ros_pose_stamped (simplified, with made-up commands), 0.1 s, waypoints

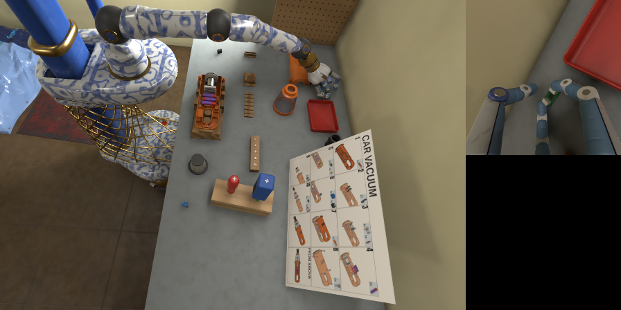R 892 25 803, 74 -13 -66, -66 1 -75, 29, tips 0 -19 144, 22 10 146, -22 10 146. Base. Camera 433 -708 1582, 6 44 -90, 100 4 8
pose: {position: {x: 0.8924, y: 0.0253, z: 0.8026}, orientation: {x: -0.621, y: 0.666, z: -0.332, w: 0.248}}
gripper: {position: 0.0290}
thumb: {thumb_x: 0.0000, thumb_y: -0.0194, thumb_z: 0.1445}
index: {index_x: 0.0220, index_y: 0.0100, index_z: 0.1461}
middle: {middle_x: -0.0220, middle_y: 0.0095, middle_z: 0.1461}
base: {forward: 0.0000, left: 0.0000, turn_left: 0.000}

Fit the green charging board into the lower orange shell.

pose: {position: {x: 0.8805, y: 0.0279, z: 0.8270}, orientation: {x: -0.622, y: 0.666, z: -0.330, w: 0.247}}
gripper: {position: 0.0129}
thumb: {thumb_x: 0.0000, thumb_y: -0.0177, thumb_z: 0.1436}
index: {index_x: 0.0120, index_y: 0.0074, index_z: 0.1424}
middle: {middle_x: -0.0114, middle_y: 0.0072, middle_z: 0.1420}
base: {forward: 0.0001, left: 0.0005, turn_left: 0.000}
